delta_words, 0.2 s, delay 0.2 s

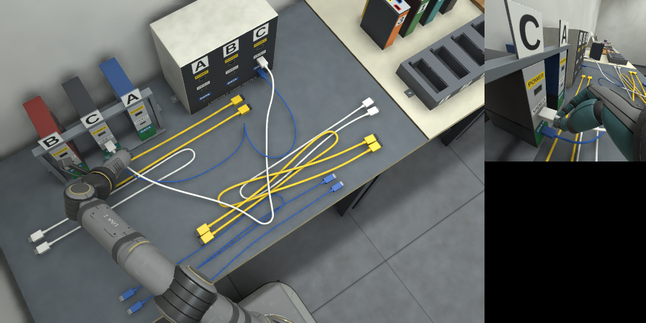R -316 1029 447, -35 77 54, 84 0 54, 0, tips 13 31 105, 14 47 106, 6 36 62. Base. Camera 1127, 0 92 38, 100 0 0

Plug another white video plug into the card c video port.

R right 0t502523491i504477490m500500497 B500500500
